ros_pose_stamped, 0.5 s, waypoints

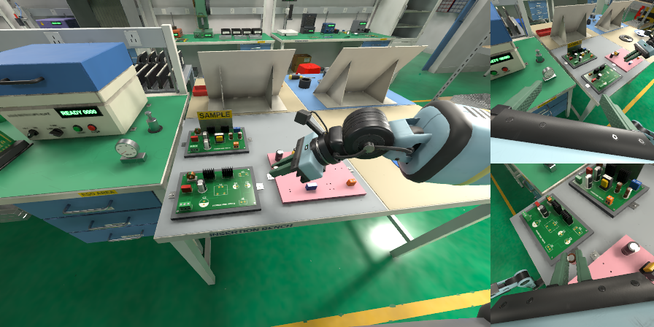R 513 -103 98, 28 62 -73, 91 -41 0, 14. L 392 410 286, 71 -48 -52, -62 -77 -13, 110. Base. Head -3 45. Camera 223 -5 420, 70 -4 -71, -6 -100 0
right_pose: {position: {x: 0.5128, y: -0.1031, z: 0.0985}, orientation: {x: -0.781, y: -0.506, z: -0.309, w: 0.197}}
right_gripper: {position: 0.0143}
left_pose: {position: {x: 0.3918, y: 0.4097, z: 0.2864}, orientation: {x: 0.810, y: -0.320, z: 0.479, w: 0.109}}
left_gripper: {position: 0.1100}
base: {forward: 0.0000, left: 0.0000, turn_left: 0.000}
head: {pan: -0.057, tilt: 0.790}

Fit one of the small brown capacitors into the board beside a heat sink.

right_pose: {position: {x: 0.5203, y: -0.0499, z: 0.0989}, orientation: {x: -0.884, y: -0.289, z: -0.350, w: 0.114}}
right_gripper: {position: 0.0000}
left_pose: {position: {x: 0.3916, y: 0.4099, z: 0.2864}, orientation: {x: 0.810, y: -0.320, z: 0.479, w: 0.109}}
base: {forward: 0.0000, left: -0.0001, turn_left: 0.000}
head: {pan: -0.054, tilt: 0.790}
